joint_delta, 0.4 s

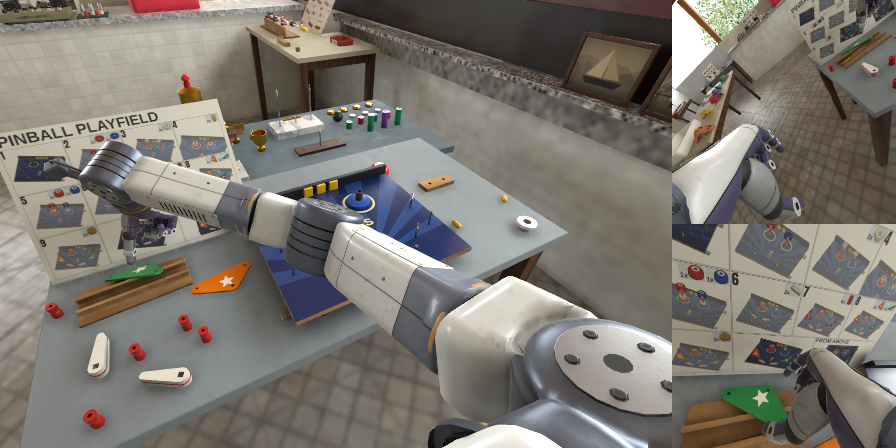R joints 72 9 -58 58 38 -86 85, 730 -60 871, -2 35 -94, 74 -62 -25, 46, tips 15 5 124, 15 88 125, 6 44 74, -10 40 66, -21 39 60. L joints -35 71 64 127 84 -86 14, 383 439 1006, 0 0 -100, -99 10 0, 46, tips 15 -5 124, 15 -89 125, 6 -44 75, -10 -40 66, -21 -39 60. Torso joints 614. Base. Head -39 40. Camera 116 -54 1335, 59 -48 -65, -64 -77 0

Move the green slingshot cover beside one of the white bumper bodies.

R494496498494495510501499t500500500i500500500m500500499l500500499 L500500500500500500500499t500500500i500500500m500500499r500500500l500500500 B500500500
